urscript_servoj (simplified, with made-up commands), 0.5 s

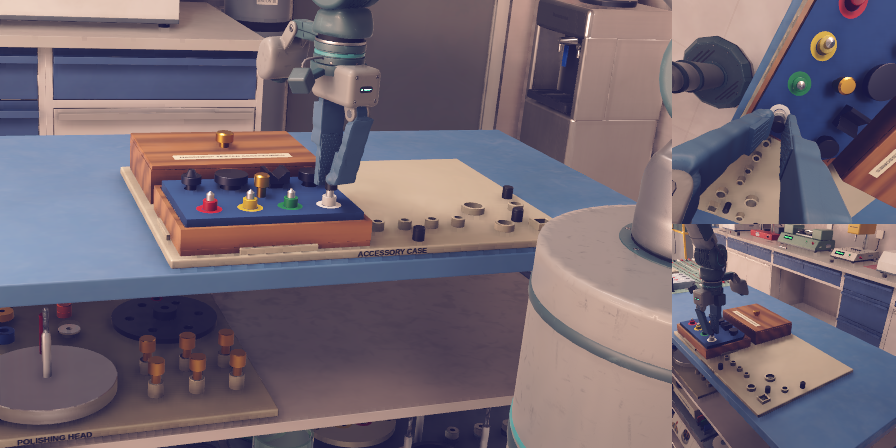R joints -52 32 115 0 32 104, 329 388 91, 0 1 -100, 79 62 0, 15. Torso joints 236. Base. Camera -906 343 455, 94 2 -33, 5 -100 8
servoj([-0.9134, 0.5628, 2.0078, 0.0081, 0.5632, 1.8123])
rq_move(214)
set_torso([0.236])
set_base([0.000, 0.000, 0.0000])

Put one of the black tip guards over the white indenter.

servoj([-0.9124, 0.5819, 2.0108, 0.0084, 0.5408, 1.8109])
rq_move(224)
set_base([0.000, 0.000, 0.0001])
